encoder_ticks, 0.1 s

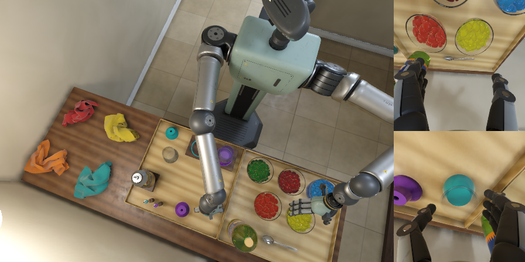R joints 92 -8 -127 36 -56 28 25, 718 -5 86, 14 10 -98, -52 86 1, 94, tips 0 -57 145, 23 55 147, 0 55 147, -23 56 147. L joints 127 67 -124 110 -67 -3 42, 582 392 250, 42 0 -91, 0 100 0, 126, tips 0 76 145, 23 -74 147, 0 -74 147, -23 -74 147. Torso joints 811. Base. Camera 652 -85 1232, -25 -10 -96, -36 93 -1
3098,1958,601,2463,1411,2363,2327,94,0,-57,145,23,55,147,0,55,147,-23,56,147,3496,2805,632,3300,1291,2010,2521,126,0,76,145,23,-74,147,0,-74,147,-23,-74,147,811,0,0,2048

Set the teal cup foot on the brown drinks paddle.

3074,1946,584,2438,1429,2367,2329,93,0,-56,145,23,55,147,0,55,147,-23,56,147,3500,2805,634,3300,1287,2013,2521,126,0,76,145,23,-74,147,0,-74,147,-23,-74,147,808,0,0,2048
